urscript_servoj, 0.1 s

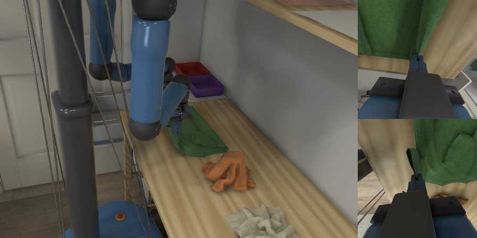R joints -43 -12 110 1 -98 -46, 279 -24 863, -2 0 -100, 100 -2 -2, 4. L joints 6 -12 102 0 -94 -98, 334 245 820, -9 0 -100, -100 2 9, 4. Torso joints 780. Base. Camera -288 -1078 1665, 41 75 -52, 90 -44 7
servoj([-0.7561, -0.2136, 1.9161, 0.0103, -1.7144, -0.7978]) # right
rq_move(244) # right
servoj([0.1084, -0.2169, 1.7796, -0.0080, -1.6485, -1.7026]) # left
rq_move(244) # left
set_torso([0.780])
set_base([0.000, 0.000, 0.0000])

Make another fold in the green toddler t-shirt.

servoj([-0.6661, -0.1251, 1.8797, 0.0333, -1.8048, -0.8823]) # right
rq_move(241) # right
servoj([0.0932, -0.1567, 1.7386, -0.0177, -1.7276, -1.6883]) # left
rq_move(241) # left
